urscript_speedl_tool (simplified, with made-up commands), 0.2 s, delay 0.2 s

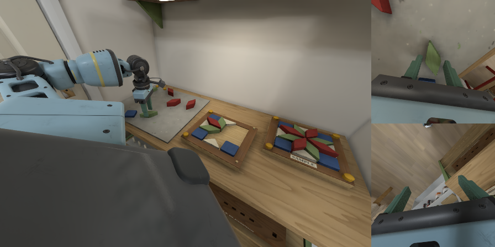R 293 142 -111, 0 100 0, -37 0 93, 110. L -185 343 526, 1 100 1, -11 1 -99, 49. Base. Head 68 39. Camera 1203, 0 63 78, 100 0 0

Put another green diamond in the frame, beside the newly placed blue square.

right: speedl(in_tool([0.000, 0.000, 0.000, 0.00, 0.00, 0.00]), a=5)
right: rq_move(0)
left: speedl(in_tool([0.000, 0.000, 0.000, 0.00, 0.00, 0.00]), a=5)
left: rq_move(141)
set_base([0.000, 0.000, 0.00])
set_head([0.00, 0.00])
